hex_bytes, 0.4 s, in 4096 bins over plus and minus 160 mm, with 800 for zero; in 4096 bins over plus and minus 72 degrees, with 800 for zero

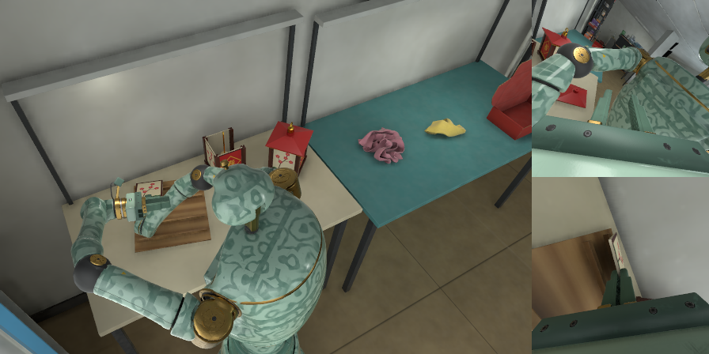R -443 1373 1027, -20 39 90, -8 -92 38, 3. L -286 1065 783, 96 9 26, 27 -44 -85, 30. Base. Camera 1445, 2 77 64, 100 -3 0

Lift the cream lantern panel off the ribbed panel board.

802B3F6E8800800800FFF800800800800800800BA9800800800
